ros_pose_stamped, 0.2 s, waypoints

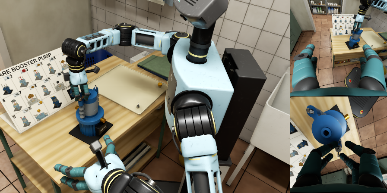R 480 -85 1033, 0 0 -100, -51 86 0, 15, tips 18 -9 132, 19 23 131, -19 9 132, -19 -23 131. L 339 335 1182, 59 -68 -43, -73 -68 8, 112, tips 19 66 131, 19 -66 131, -19 -66 131, -19 66 131. Base. Camera 220 686 1670, -1 -78 -62, -100 -4 8
right_pose: {position: {x: 0.4801, y: -0.0854, z: 1.0327}, orientation: {x: 0.264, y: -0.964, z: 0.001, w: 0.002}}
right_gripper: {position: 0.0153}
right_thumb: {thumb_x: 0.0179, thumb_y: -0.0090, thumb_z: 0.1315}
right_index: {index_x: 0.0186, index_y: 0.0225, index_z: 0.1311}
right_middle: {middle_x: -0.0186, middle_y: 0.0094, middle_z: 0.1323}
right_ring: {ring_x: -0.0186, ring_y: -0.0228, ring_z: 0.1307}
left_pose: {position: {x: 0.3391, y: 0.3350, z: 1.1823}, orientation: {x: 0.784, y: -0.316, z: 0.476, w: 0.243}}
left_gripper: {position: 0.1117}
left_thumb: {thumb_x: 0.0186, thumb_y: 0.0661, thumb_z: 0.1310}
left_index: {index_x: 0.0186, index_y: -0.0661, index_z: 0.1310}
left_middle: {middle_x: -0.0186, middle_y: -0.0661, middle_z: 0.1310}
left_ring: {ring_x: -0.0186, ring_y: 0.0662, ring_z: 0.1310}
base: {forward: 0.0000, left: 0.0000, turn_left: 0.000}

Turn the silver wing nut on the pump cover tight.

right_pose: {position: {x: 0.4806, y: -0.0857, z: 1.0370}, orientation: {x: 0.498, y: -0.867, z: 0.001, w: 0.002}}
right_gripper: {position: 0.0149}
right_thumb: {thumb_x: 0.0180, thumb_y: -0.0086, thumb_z: 0.1315}
right_index: {index_x: 0.0186, index_y: 0.0224, index_z: 0.1309}
right_middle: {middle_x: -0.0186, middle_y: 0.0079, middle_z: 0.1309}
right_ring: {ring_x: -0.0186, ring_y: -0.0232, ring_z: 0.1304}
left_pose: {position: {x: 0.3392, y: 0.3351, z: 1.1823}, orientation: {x: 0.784, y: -0.316, z: 0.477, w: 0.243}}
base: {forward: 0.0000, left: 0.0001, turn_left: 0.000}
